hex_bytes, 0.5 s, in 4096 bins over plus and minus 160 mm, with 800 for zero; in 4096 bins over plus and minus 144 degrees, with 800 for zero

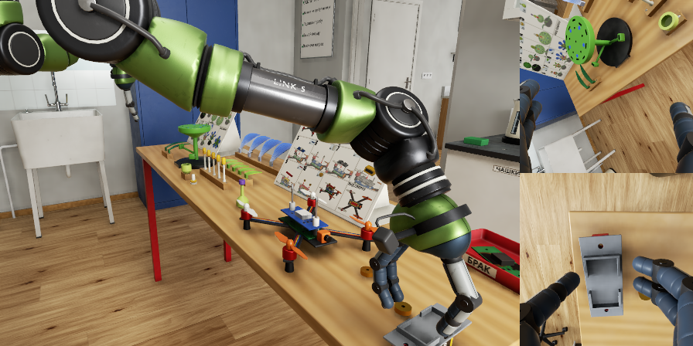R 198 288 380, 0 100 0, -57 0 82, 54, tips 0 -36 146, 12 34 147, -12 35 147. L -389 83 1195, 21 70 68, -21 72 -66, 126, tips 0 75 145, 12 -74 147, -12 -74 147. Base. Camera 1148, 0 27 96, 100 1 0

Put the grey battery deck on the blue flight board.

7F97FA82E80080480492B8008008008008008008008008008038007FD800800800000800800800800800800800800800800800800
